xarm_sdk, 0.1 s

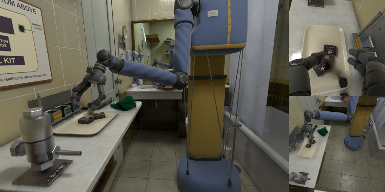R 697 -753 75, 54 -22 -81, -19 -97 14, 69, tips 0 -46 176, 15 45 178, -15 45 178. Base. Camera 1367 -398 254, -97 -12 -21, -11 99 -4
arm.set_servo_cartesian([696.8, -753.4, 74.6, 170.2, -34.7, -5.4])
arm.set_gripper_position(384)
arm.move_thumb(0.0, -46.3, 176.5)
arm.move_index(15.2, 45.0, 177.8)
arm.move_middle(-15.2, 45.1, 177.8)
base.move(0.0, 0.0, 0.0)

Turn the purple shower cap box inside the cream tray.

arm.set_servo_cartesian([726.7, -744.8, 62.5, 168.0, -33.0, -5.7])
arm.set_gripper_position(386)
arm.move_thumb(0.0, -45.9, 176.5)
arm.move_index(15.2, 44.7, 177.7)
arm.move_middle(-15.2, 45.5, 177.9)
